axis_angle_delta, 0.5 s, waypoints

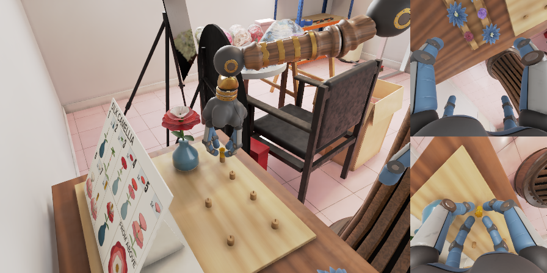R 423 -543 66, 7 -5 -100, 10 99 -5, 34, tips 0 -26 179, 27 0 179, 0 27 179, -27 0 179. L 582 28 341, 0 0 -100, 0 -100 0, 195, tips 0 110 179, 110 0 179, 0 -110 179, -110 0 179. Camera 939 -42 601, -55 -62 -56, -72 69 -5

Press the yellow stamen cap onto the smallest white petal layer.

right position: 0.0 0.0 0.0; gripper: 1.3; thumb: 0.0 1.1 -0.1; index: -1.1 0.0 -0.1; middle: 0.0 -1.1 -0.1; ring: 1.1 0.0 -0.1
left position: 0.0 0.1 0.0; rotation: -0.72 -0.69 0.03 0.1
